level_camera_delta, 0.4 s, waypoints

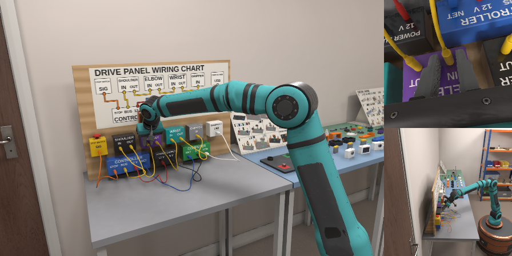R -221 352 1156, -24 81 53, -91 0 -42, 22. Camera 517, -1 24 97, 100 4 0

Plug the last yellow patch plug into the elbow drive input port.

R515477475502500501538
